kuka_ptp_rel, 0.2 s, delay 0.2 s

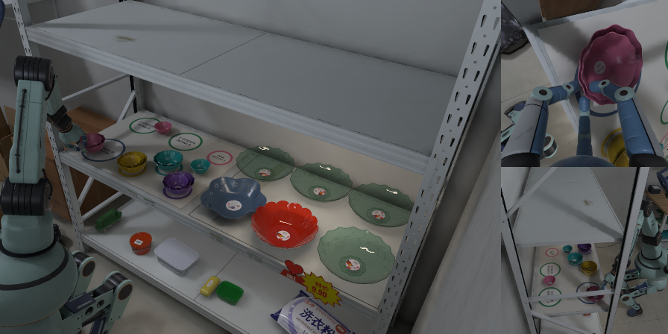R joints -44 18 115 -60 24 140, 425 324 49, 41 11 -90, 65 -73 21, 19, tips 0 -17 147, 15 9 147, -16 9 147. Torso joints 23. Base. Camera -516 -1087 1070, 70 42 -58, 53 -85 4

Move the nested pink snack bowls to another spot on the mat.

GRIP(4.3)
SET_thumb({thumb_x 0.0, thumb_y 1.5, thumb_z 0.0})
SET_index({index_x -0.3, index_y -0.3, index_z -0.3})
SET_middle({middle_x 2.7, middle_y -1.6, middle_z 0.1})
